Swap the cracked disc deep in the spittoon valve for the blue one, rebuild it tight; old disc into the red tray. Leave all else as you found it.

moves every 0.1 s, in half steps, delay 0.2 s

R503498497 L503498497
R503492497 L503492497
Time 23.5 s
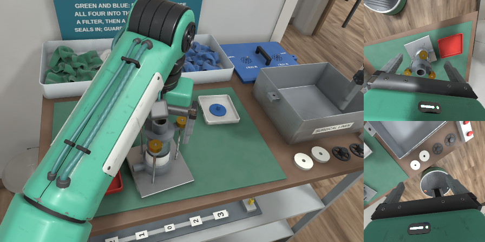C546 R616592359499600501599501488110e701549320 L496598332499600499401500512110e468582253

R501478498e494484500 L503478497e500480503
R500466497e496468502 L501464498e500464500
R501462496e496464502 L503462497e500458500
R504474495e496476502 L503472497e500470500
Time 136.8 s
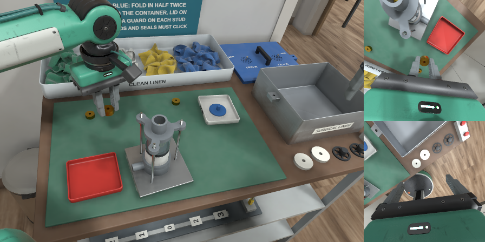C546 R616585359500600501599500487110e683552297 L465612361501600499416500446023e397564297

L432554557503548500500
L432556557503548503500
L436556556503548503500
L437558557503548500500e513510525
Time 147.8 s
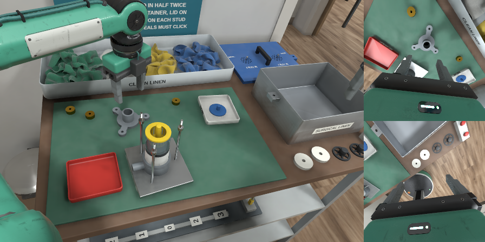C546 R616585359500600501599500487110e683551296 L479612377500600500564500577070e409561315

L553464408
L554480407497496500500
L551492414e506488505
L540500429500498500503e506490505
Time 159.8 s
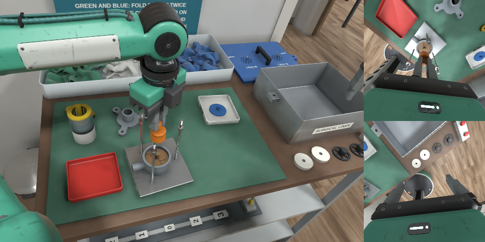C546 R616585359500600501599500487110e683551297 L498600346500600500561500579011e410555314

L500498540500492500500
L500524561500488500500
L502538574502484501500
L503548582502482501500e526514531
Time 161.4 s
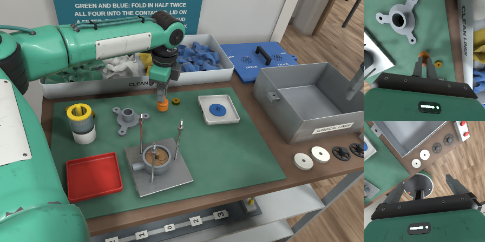C546 R616585359500600501599500487110e683551296 L499635398500600500523500597011e431569334

hold
L500498497
hold
L501498498500500500519
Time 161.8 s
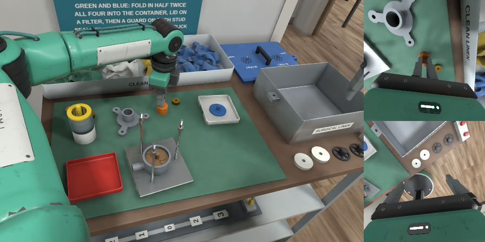C546 R616585359500600501599500487110e683551296 L499637398500600500523500597011e431570334

hold
L500498497
hold
L500494497
L501478496
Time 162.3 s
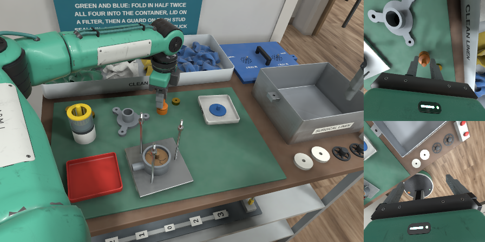C546 R616585359500600501599500487110e683551296 L499637398500600500523500597030e431570334

L501458490500504500500
L501446469500510497497
L499442443500514497500e474472481
L498440426500518497500
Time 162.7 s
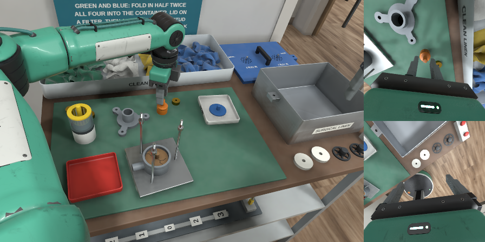C546 R616585359500600501599500487110e683551296 L499630395501600500526500596027e429568332

L498442416498520496497
L501446411497520495500
L502450409495520496500
L499452409497520497500e468486470
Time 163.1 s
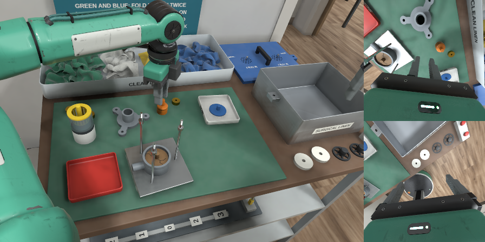C546 R616585359500600501599500487110e683551296 L499618378504600499540499592024e419563325

L499452406497520497497e469482468
L502454406497520497500e472486471
L502456409495520496500e478488473
L500462421495518496500
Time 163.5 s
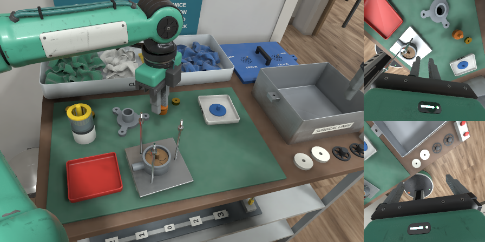C546 R616585359500600501599500487110e683551296 L498606356506600497555499584021e412559317

L499472441497512497500
L500484466498506499500
hold
hold
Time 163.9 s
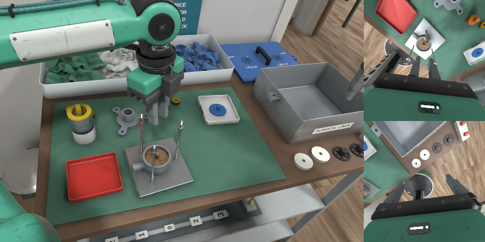C546 R616585359500600501599500487110e683551297 L498601346507600495561499579021e408558313

hold
L501520498
L501544498
L501562498
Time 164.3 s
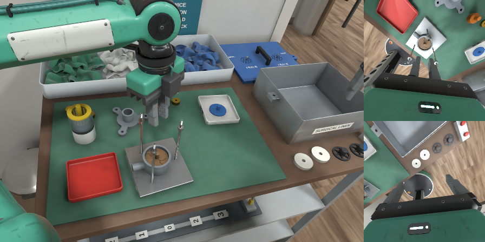C546 R616585359500600501599500487110e683551297 L498603346507600495561500579021e408559313

L501574498e497526503
L500584497e503526505
L500582497
L501568498
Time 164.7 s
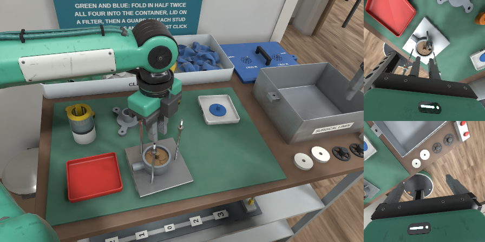C546 R616585359500600501599500487110e683551297 L498619346507600495561500579021e408564313

L500552500
L500538500
L500526497
L500512497
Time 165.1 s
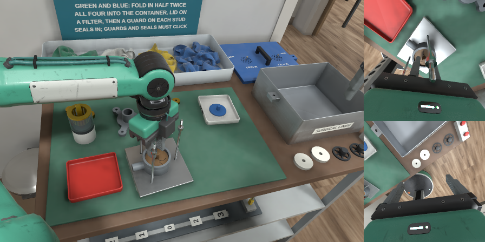C546 R616585359500600501599500487110e683551296 L498632346507600495561500579021e408570314

hold
hold
L501496498500500500479
hold
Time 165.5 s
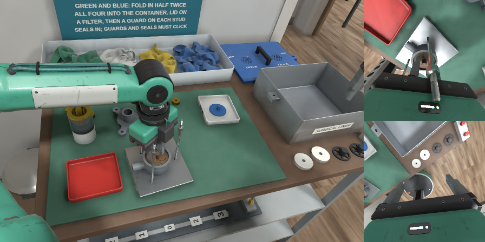C546 R616585359500600501599500487110e683551296 L498634346507600495561500579021e408570314

hold
hold
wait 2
L500480497
L500458497
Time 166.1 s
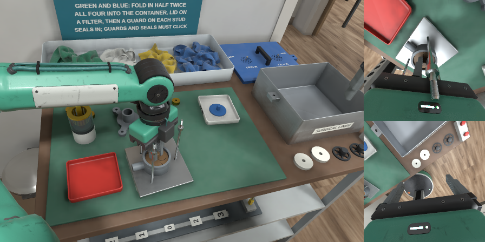C546 R616585359500600501599500487110e683551296 L498634346507600495561500579011e408570314

L500438497
L501424498e504466501
L500418497
L500416497
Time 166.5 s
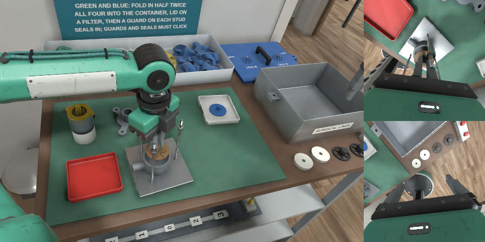C546 R616585359500600501599500487110e683551296 L498619346507600495561500579011e408565313

L501418498
L498428496
L485456493500498500500
L467488490500494500500
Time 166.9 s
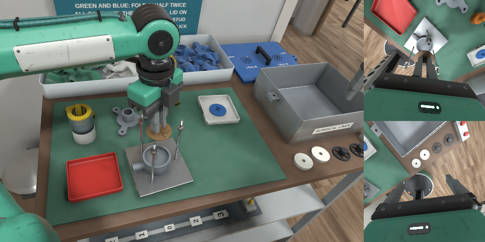C546 R616585359500600501599500487110e683551296 L498604346507600495561500579011e408559313

L443518483500490500500e462512452
L427538477500488500500
L422550474500486500500
L423558476499486502500
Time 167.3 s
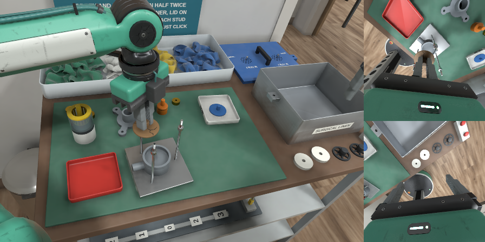C546 R616585359500600501599500487110e683551297 L487607343508600495555500583011e400562302

L426560478500486500500
L429564478502486501500
L438568480502486501500
L448570484500486500500
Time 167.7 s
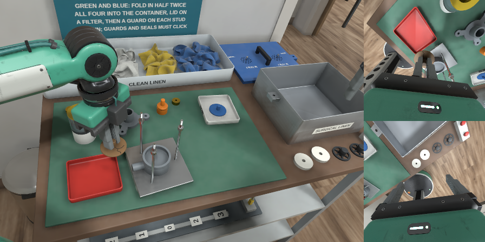C546 R616585359500600501599500487110e683551297 L468623338508600496545500589011e391569285

L469556489500490500500
L487540494499494502500
L498520499
L501504498
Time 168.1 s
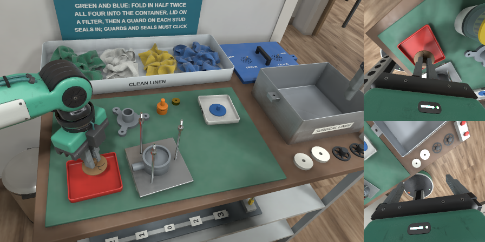C546 R616585359500600501599500487110e683551297 L462633336508600496539500592011e388573276

hold
hold
hold
hold
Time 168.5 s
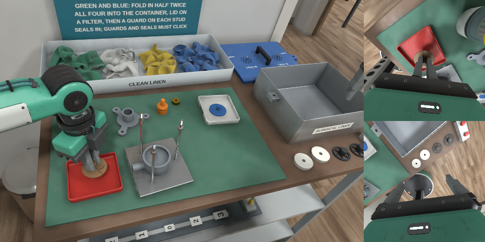C546 R616585359500600501599500487110e683551297 L462634336508600496539501592011e388573277

L501516498
L501530498
L501532498
L501526498503500500500
L501520498
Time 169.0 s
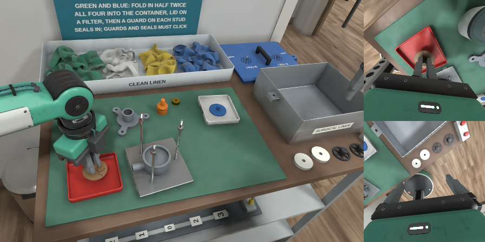C546 R616585359500600501599500487110e683551297 L462640336508600496539501592011e388573277

L500516497
hold
hold
L501502498500498500511
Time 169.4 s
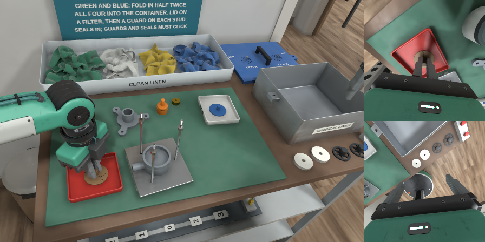C546 R616585359500600501599500487110e683551297 L462643336508600497539500592011e388574277

hold
L500500497500500500500
L501498496
L503494497
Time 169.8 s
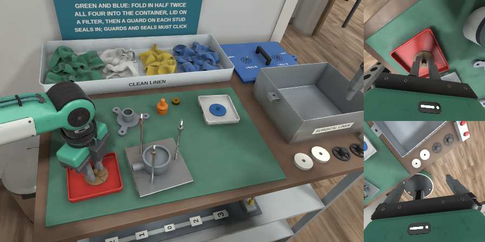C546 R616585359500600501599500487110e683551297 L462644336508600497539500592022e388574277

L501478498
L501456498
L501430498
L501410498
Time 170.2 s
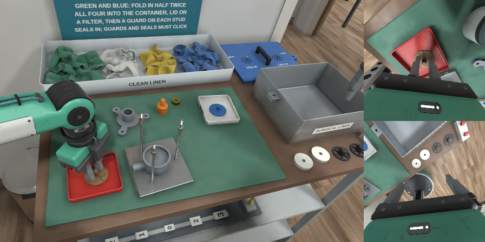C546 R616585359500600501599500487110e683551297 L462639336508600497539500592022e388574277

L509402505500502500500
L521400513e512476535
L535408527499502502500e520468560
L548420539500504500500
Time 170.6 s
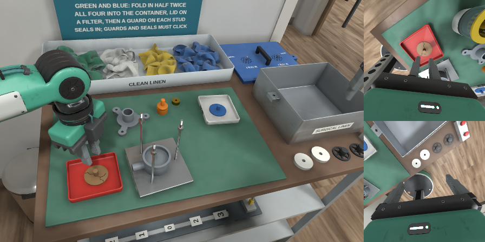C546 R616585359500600501599500487110e683551297 L464618338509600497539500592022e389570279

L562434548500504500500
L569446555
L575460560500502500500
L578470562500504500500e563466592
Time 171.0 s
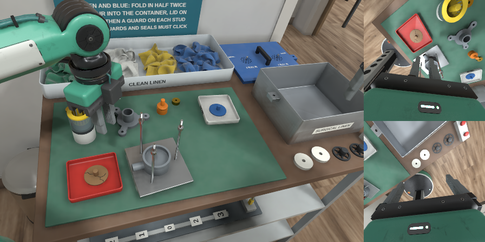C546 R616585359500600501599500487110e683551297 L475605347508600497541500591022e397563297

L580480564500504500500
L580486564
L580494564501502498500
L581500565501504498500
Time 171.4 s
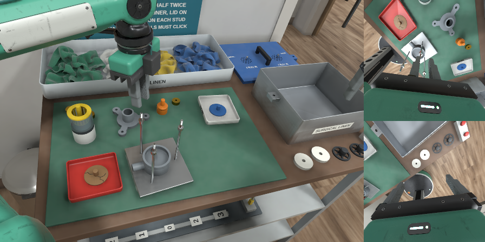C546 R616585359500600501599500487110e683551297 L492599361508600496543501590022e411557316

L581506565e581490568
L578512565503502500500
L578518565503502500500
L577524564502504501500
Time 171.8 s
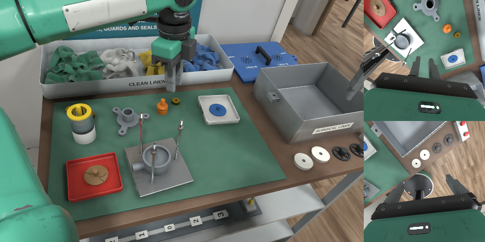C546 R616585359500600501599500487110e683551296 L510600376508600495545501589022e428555330

L575532563
L572540560501502498500e585516542
L567550558501502498500e581522535
L562558554503504500500e583528532
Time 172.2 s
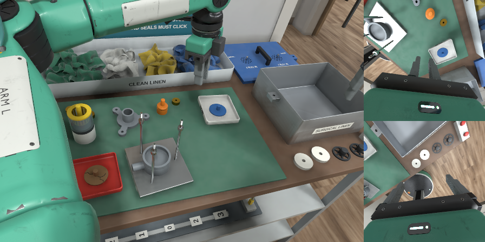C546 R616585359500600501599500487110e683551296 L529607391507600495548501588022e448558341

L554572547e577536527
L544578538503502500500
L526574525501502498500
L511562512
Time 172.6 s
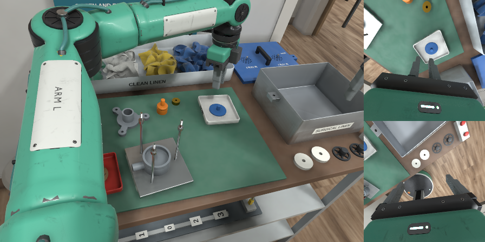C546 R616585359500600501599500487110e683551296 L541620401507600495549501587022e464565347

L502536504
hold
hold
L497498497
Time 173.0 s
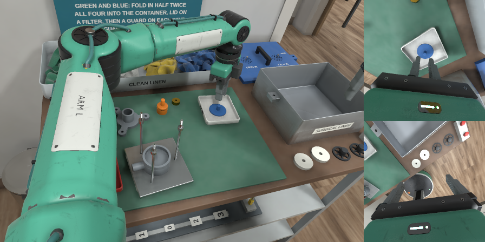C546 R616585359500600501599500487110e683551296 L544631404508600495550500587022e466570348

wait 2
L497498497
hold
L497498497
hold
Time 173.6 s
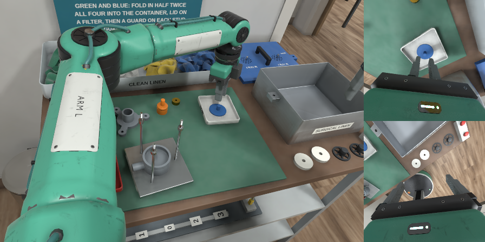C546 R616585359500600501599500487110e683551296 L544631404508600495550500587022e466570348

hold
L501520498
L504540498
L504546498e513518503
L501540498e511518502
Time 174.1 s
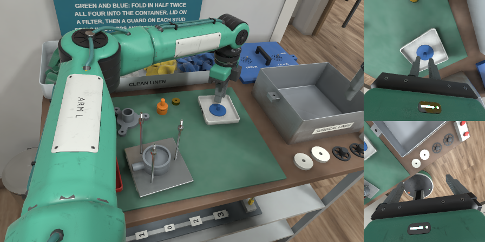C546 R616585359500600501599500487110e683551296 L544637404508600495550500587022e467572348

L500532497
L498524496
L498510499
L498502499
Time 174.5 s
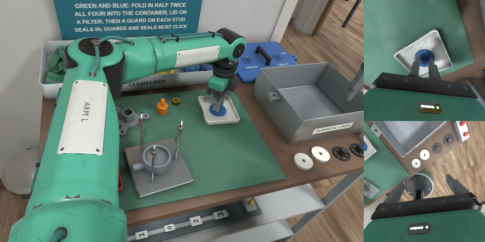C546 R616585359500600501599500487110e683551296 L545643404508600495550500587022e467576348

hold
L500498497500500500478
hold
hold
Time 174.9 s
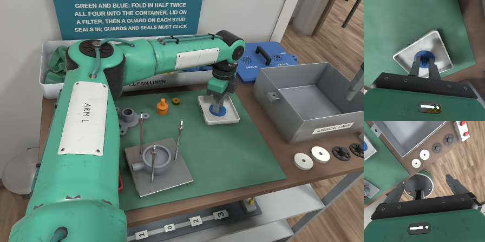C546 R616585359500600501599500487110e683551296 L545644404508600495550500587020e467576348

L497498497
hold
hold
hold
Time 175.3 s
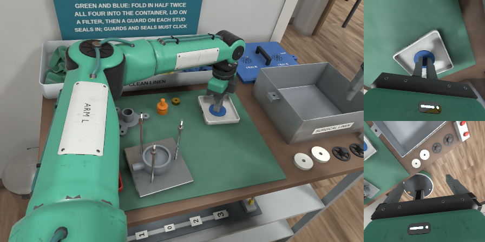C546 R616585359500600501599500487110e683551296 L545644404508600495550500587010e467576348

L498476496
L495452493
L481432476500502500500
L466422457500504500500e448458487
L453422441500506500500e436456482
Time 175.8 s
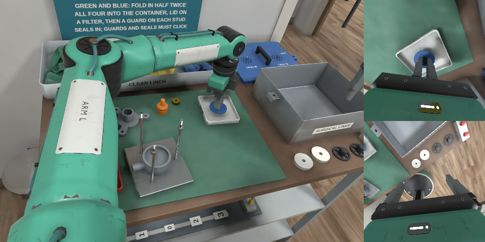C546 R616585359500600501599500487110e683551296 L544637403508600495550500586010e464572347

L445430432500506500500e430462477
L444438427
L442438426498504499500
L441444425497506500500
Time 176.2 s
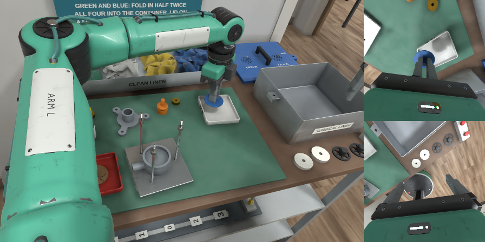C546 R616585359500600501599500487110e683551296 L534621390507600496553499585010e447563342

L439444424497506500500
L439448421499504502500e432476457
L439450421499504502500e436476455
L437454419499506502500e434486451
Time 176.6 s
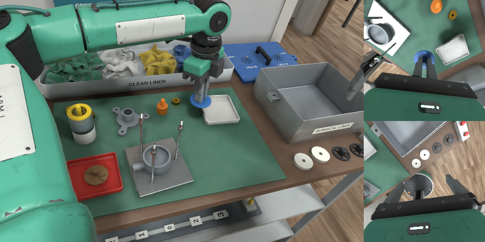C546 R616585359500600501599500487110e683551296 L519608372507600496556499583010e431558333

L437458419498506499500e437494448
L439466424498504499500e441496446
L444474427499504502500
L455496439499504502500
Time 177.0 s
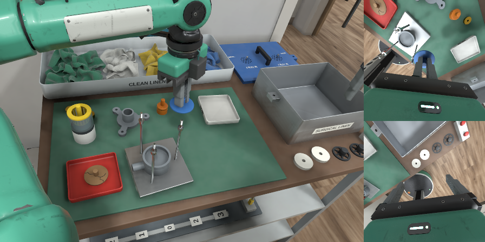C546 R616585359500600501599500487110e683551296 L507600357508600496559499580010e416556321

L469514457
L483514477
hold
hold
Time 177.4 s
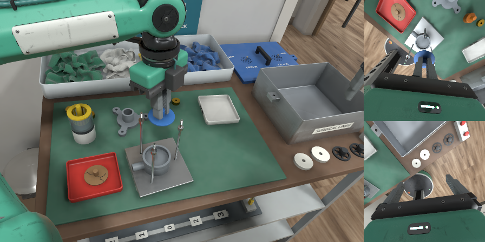C546 R616585359500600501599500487110e683551296 L498600346507600495561500579010e409558313

hold
hold
L500498497
hold
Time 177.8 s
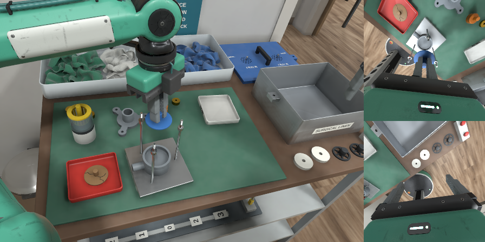C546 R616585359500600501599500487110e683551297 L498600346507600495561500579010e409558313

L503498497
hold
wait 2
L500518497
L498542499
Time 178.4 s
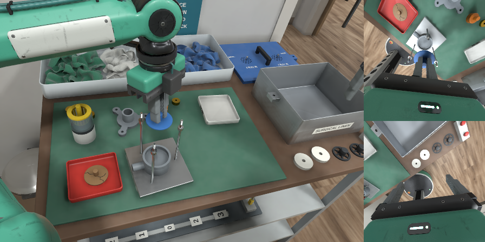C546 R616585359500600501599500487110e683551296 L498600346507600495561500579010e409558313

L498562499
L500572497e500524503
L501580498e502524504
L501580498
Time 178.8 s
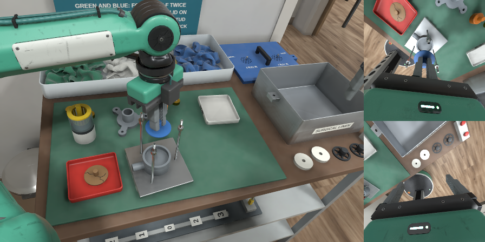C546 R616585359500600501599500487110e683551296 L498611346507600494561500579010e408563313

L500568497
L500552497
L500530497
hold
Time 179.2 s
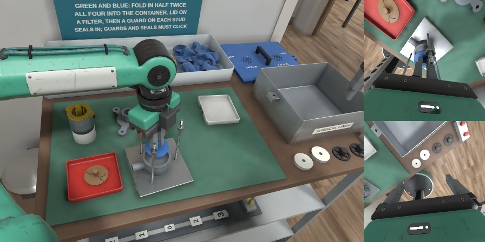C546 R616585359500600501599500487110e683551296 L498627346507600494561500579010e408568314

hold
hold
hold
hold
L500498500
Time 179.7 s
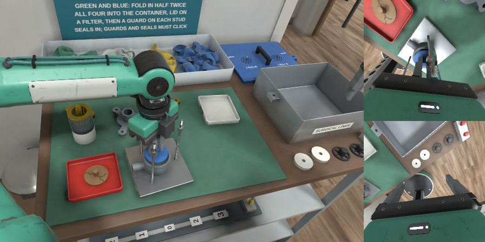C546 R616585359500600501599500487110e683551296 L498629346507600495561500579010e408569314

hold
L501498498
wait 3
L503502497
L504506495
L503506497
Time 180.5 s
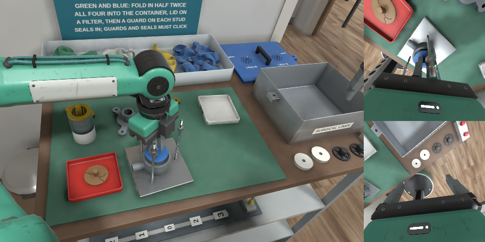C546 R616585359500600501599500487110e683551296 L498630346507600495561500579010e408569314

L501506498
L501508498
L500508497
L500508497
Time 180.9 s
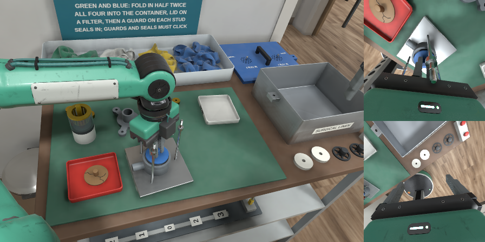C546 R616585359500600501599500487110e683551296 L499631346507600495561500579010e408570314

L500508497
L500508497
L498506499
L500504500
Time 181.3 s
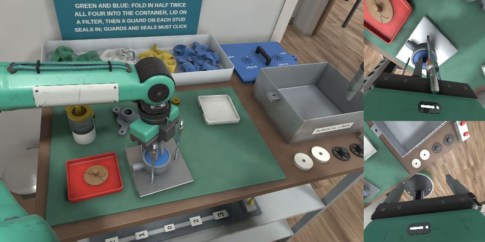C546 R616585359500600501599500487110e683551296 L499634346507600495561500579010e408571314

L501500498
hold
hold
hold
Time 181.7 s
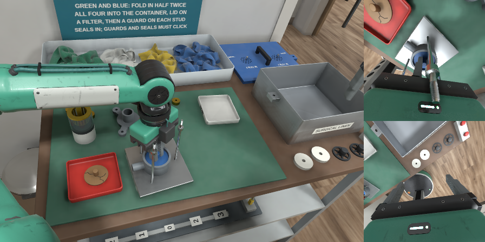C546 R616585359500600501599500487110e683551296 L499635346507600495561500579010e408571314

L500502497
L500506497
L500498497
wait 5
L500498500500500500511
hold
